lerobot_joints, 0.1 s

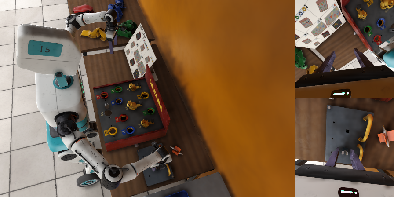R joints 90 63 -111 82 -87 69 -72, 479 -440 50, 0 0 -100, 100 0 0, 44. L joints 107 69 -80 104 -77 114 8, 400 371 328, 0 0 -100, -50 -87 0, 80. Torso joints 357. Base. Camera 228 -768 1400, 21 52 -83, 95 -30 6
{"right_j1.pos": 89.9, "right_j2.pos": 63.2, "right_j3.pos": -110.8, "right_j4.pos": 82.0, "right_j5.pos": -87.0, "right_j6.pos": 69.3, "right_j7.pos": -71.7, "right_grip.pos": 35, "left_j1.pos": 107.3, "left_j2.pos": 68.8, "left_j3.pos": -80.1, "left_j4.pos": 103.7, "left_j5.pos": -77.1, "left_j6.pos": 113.7, "left_j7.pos": 8.1, "left_grip.pos": 62, "t1.pos": 356.9, "forward.pos": 0.0, "left.pos": 0.0, "turn_left.pos": 0.0}

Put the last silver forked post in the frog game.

{"right_j1.pos": 89.9, "right_j2.pos": 63.2, "right_j3.pos": -110.8, "right_j4.pos": 82.0, "right_j5.pos": -87.0, "right_j6.pos": 69.4, "right_j7.pos": -71.6, "right_grip.pos": 3, "left_j1.pos": 107.3, "left_j2.pos": 68.9, "left_j3.pos": -80.1, "left_j4.pos": 103.7, "left_j5.pos": -77.1, "left_j6.pos": 113.7, "left_j7.pos": 8.0, "left_grip.pos": 62, "t1.pos": 356.9, "forward.pos": 0.0, "left.pos": 0.0, "turn_left.pos": 0.0}
